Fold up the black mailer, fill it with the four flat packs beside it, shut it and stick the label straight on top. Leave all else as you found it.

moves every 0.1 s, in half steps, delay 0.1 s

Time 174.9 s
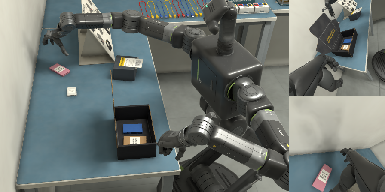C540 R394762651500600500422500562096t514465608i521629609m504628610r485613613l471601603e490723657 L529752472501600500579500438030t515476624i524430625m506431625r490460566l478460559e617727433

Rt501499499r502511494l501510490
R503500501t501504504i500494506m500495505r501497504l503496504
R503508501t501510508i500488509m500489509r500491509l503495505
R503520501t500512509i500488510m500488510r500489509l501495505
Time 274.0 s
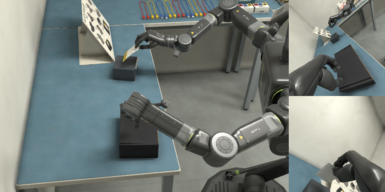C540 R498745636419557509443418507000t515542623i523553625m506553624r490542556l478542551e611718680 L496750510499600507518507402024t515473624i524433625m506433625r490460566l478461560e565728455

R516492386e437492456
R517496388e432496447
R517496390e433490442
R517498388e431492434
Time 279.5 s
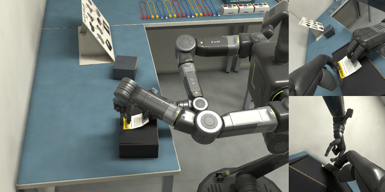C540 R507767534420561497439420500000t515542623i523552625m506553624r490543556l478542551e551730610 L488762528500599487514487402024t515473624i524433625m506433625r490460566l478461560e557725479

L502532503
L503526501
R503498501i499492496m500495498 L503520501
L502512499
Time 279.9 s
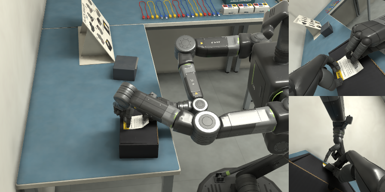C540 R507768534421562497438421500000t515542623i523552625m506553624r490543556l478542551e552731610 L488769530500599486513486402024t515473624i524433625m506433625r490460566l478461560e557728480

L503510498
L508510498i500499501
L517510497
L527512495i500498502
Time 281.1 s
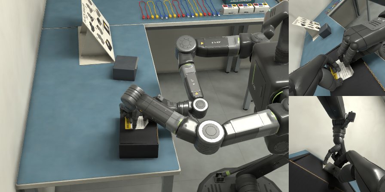C540 R507768534421562497438421500000t515541623i524552624m506553625r490543556l478542551e552731610 L494771530499599487514487402020t515473624i523440624m506435624r490460566l478461560e559731472

R498496501t501500500i500499500m500499500 L504524500i502483503
R498494501t500499500i500501500m500501500 Li503482503
Rt500499500i500502500m500502500 L504526500i503481504m500495503
R501498502t500499500i500503500m500503500 Li503480504
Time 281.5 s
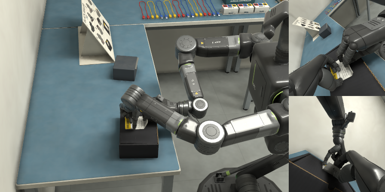C540 R507768534421562497438421500000t515539624i524552625m506553625r490543556l478542551e552731610 L494771530499599487513488402020t515473624i523440624m506435624r490460566l478461560e559732472

Rt500498500i500503500m500503500 Li503478504
R504500502t500490500i500510500m500510500r500498504l501498502 Li503477504m501494504
R504500502t500488500i500510501r500499504l500499502 Li503476503
R504500502t501487500r500498507l501498506 Li504475503
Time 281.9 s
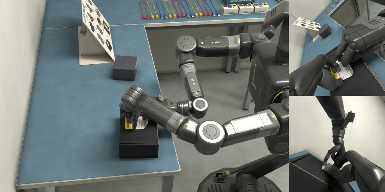C540 R507767534421561497439421500004t515537624i524555625m506556625r490543556l478542551e551731610 L494771530499599488514488402021t515473624i523439624m506435624r490460566l478461560e559732472

Rt501490500m500503501l500500504 Li504475503
R501498502r500500504l500499502
R503498501i499501500r500500502l500500502 Li503475503m500494503
R505498501t501499500r500500502 L504528502
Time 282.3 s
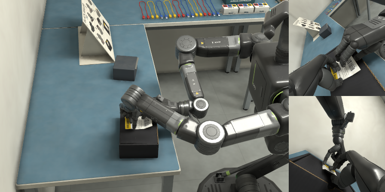C540 R508768534421561497439421500026t515524624i524564626m506565625r490541563l478540556e551731610 L494770529499599488514488402022t515473624i524436625m507434625r490460566l478461560e559732472

R505496501 Li503474503m500493503
R505496501t501500501r500500502l500500502 Li503474502
R505494501t501501501r500499501
R505492501t501502501 Li503474502m500494502
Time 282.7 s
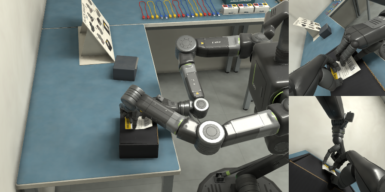C540 R508768534421561497439421500027t515523624i523565626m506565626r490541565l478540558e551731610 L494770529499599488514488402023t515473624i524436625m506434626r490460566l478461560e559731472

R505492501t501503500l501499501 Li503474502
R505492501 Li503473502
R507492500t500503500
R510492501
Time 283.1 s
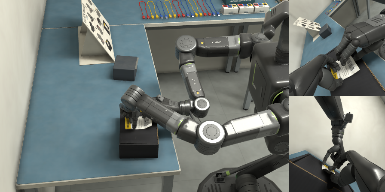C540 R509767534421561497439421500025t516525625i523565626m506565626r490540566l479539560e551731610 L494770529499599488514488402024t515473624i523435625m506434626r490460566l478461560e559731472

R508494502t499502500 Lm500494501
R509496504 Li504473501
R512496505
R518496503 Li504472501m501496501
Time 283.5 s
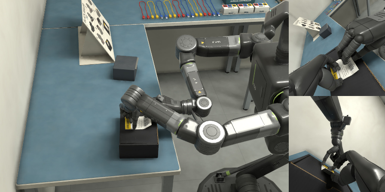C540 R511766534421561497439421499022t515528625i523565626m506565626r490540566l479539560e551731610 L494770529499599488514488402025t515473624i523435625m506432626r490460566l478461560e559731472

R523494503e500496496
R521494504e499492494 Lm500497502
hold
R502498503 Lm500498502
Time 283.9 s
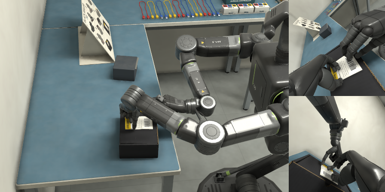C540 R515765534421561497439421499022t515528625i523565626m506565626r490540566l479539560e551730609 L494770529499599488514488402025t515473624i524435625m507432625r490460566l478461560e559731472

hold
Li503472501
hold
Li503472501m500498501
R498500501
R496502500 Li503474502
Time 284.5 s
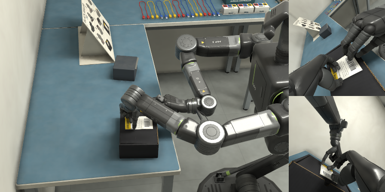C540 R516765535421561497439421500022t515528625i523565626m506565626r490540566l479539560e551730609 L494770529499599488514488402025t515473624i524433625m506433626r490460566l478461560e559732472

hold
Li503475502
Lm501499501
hold
R501498506 L505528504i503476502
R505488525500494493500 L508520505
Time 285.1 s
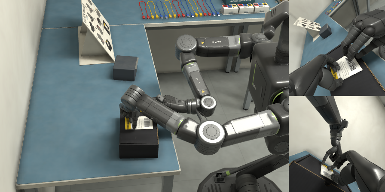C540 R515765534421561497439421500022t515528625i523565626m506565626r490540566l479539560e551730609 L494770529499599488514488402025t515473624i524433625m507433626r490460566l478461560e559732472

R511474547502488487500 L510512506
R514462571504484479500e513448604 L517510509
R514456587506480475500t500498500i500502500m500502500e528440630 L524510509i503479501m499501499
R508456593505476474500t500493500i500508500m500508500e546438645 L533512504i503484500
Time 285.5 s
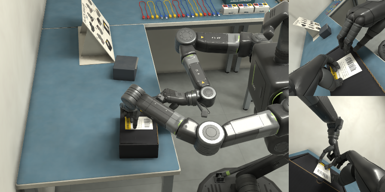C540 R517762540425566494434425496022t515528625i523565626m506565626r490540566l479539560e552725621 L495770529500599488514488402028t515473624i524429627m507432627r490460566l478461560e559731472

R499462589506474475500t500489500i500511500m500512500e561450647 L539514503i503489500
R488466586507472477500e576454641 L540514502i503496500e512504470
R481468586508472479500e588460629 L541514499i502501500e512504472
R476470586507472480500e592466613 L543514498i502505500
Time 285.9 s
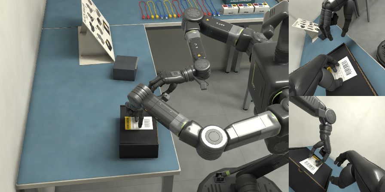C540 R517754559441579485424439478042t515519625i523575626m506576626r490540566l479539560e564714650 L501769531499599488514488402033t515473624i525416627m506433625r490460566l478461560e561732466

R474472582507472480500e592470592 L541514499i501509499
R476474574505474481500 L540514497i501511499
R480476561504476484500 L539512496i500511498
R484480544505482488500 L526512494i500509499
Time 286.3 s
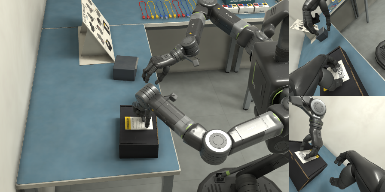C540 R513749576456587480422452461045t515517625i523576626m506577626r490540566l479539560e581707669 L508770531499599487514488402029t515473624i525424627m506433625r490460566l478461560e564732461

R489486529502488492500 L515508494i499507499
R496494514501494495500 L506482490i499505500
R500498504 L505454481499498498500t500503500i499500500m500497500
R502496499 L505430458505490501500t500508500i499492500m500492500
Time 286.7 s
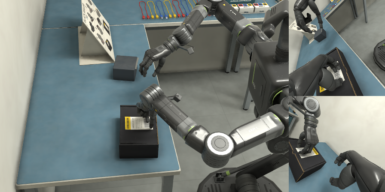C540 R510747583464590477423457453045t515517625i523576626m506577626r490540566l479539560e587704672 L511770531500599486513486402024t515473624i524434625m506433625r490460566l478461560e565733459

L511426428511482503500
L515438403514474504500i500493500
L514450390516470504500
L514460385516470504500
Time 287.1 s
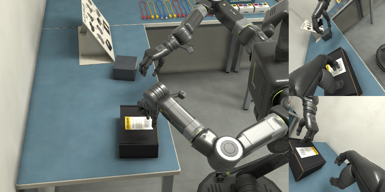C540 R510746583464591477423458453045t515517625i523576626m506577626r490540566l479539560e588704672 L513757518499600492524493403039t515480624i524427625m506426625r490460566l478461560e571729449

L514462385515470503500e573496422
L513466400514472504500e565490436
Re502494499 L509470413511476503500
L508476435508482502500
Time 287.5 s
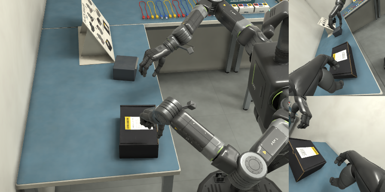C540 R510747583464591478422458453045t515517625i523576626m506577626r490540566l479539560e588704672 L515750497497600503544504410040t515481624i524426625m506425625r490460566l478461560e585729433

L508482454505488501500
L505492476503494501500
L502496492
hold
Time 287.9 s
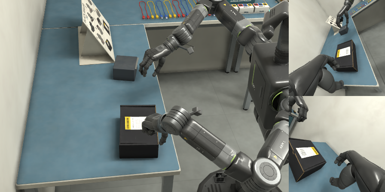C540 R511746583464591478423458453045t515517625i523576626m506577626r490540566l479539560e588703672 L516746487495600507552508415040t515481624i524426625m506425625r490460566l478461560e592728428

L501498502500500500500
hold
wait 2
R504496500
hold
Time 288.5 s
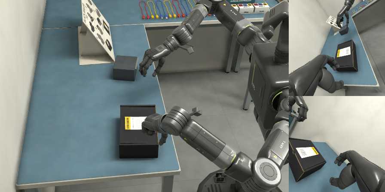C540 R510746583464591478423458453045t515517625i523576626m506577626r490540566l479539560e588703672 L516746487495600507552509415040t515481624i524426625m506425625r490460566l478461560e592728428

hold
R503498501
L503498501
hold
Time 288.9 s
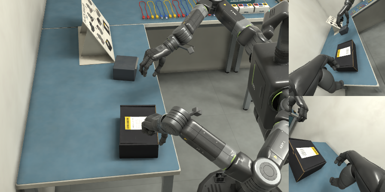C540 R511746583464591478423458453045t515517625i523576626m506577626r490540566l479539560e588703672 L516746487495600507552509415040t515481624i524426625m506425625r490460566l478461560e592728428

hold
hold
hold
hold
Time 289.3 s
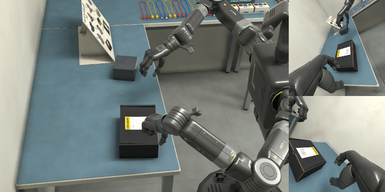C540 R511746583464591478423458453045t515517625i523576626m506577626r490540566l479539560e588703672 L516746487495600507552509415040t515481624i524426625m506425625r490460566l478461560e592728428

hold
hold
hold
hold
R503498501
done
